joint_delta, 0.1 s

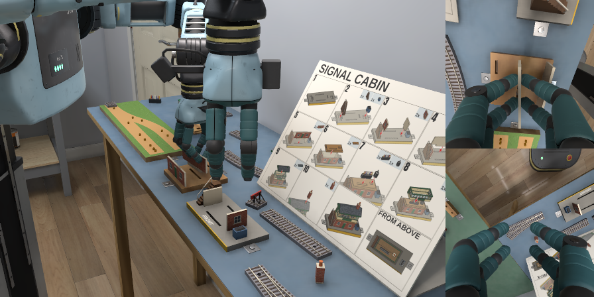R joints 131 67 -122 107 -74 92 126, 442 -322 1092, 0 0 -100, 0 100 0, 27, tips 19 -22 131, 19 22 131, -19 22 131, -19 -22 131. L joints 89 38 -104 123 -98 79 -58, 354 87 927, 0 0 -100, -81 -59 0, 0, tips 19 7 130, 19 -8 130, -19 -7 131, -19 7 131. Torso joints 734. Base. Camera 454 -816 1310, -4 92 -38, 100 5 -1

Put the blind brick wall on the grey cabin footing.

R500500499499500500499499t500500499i500500500m500500500r500500500 L517480542483546535733500t500491496i500514493m500515492r500485492 B500500500
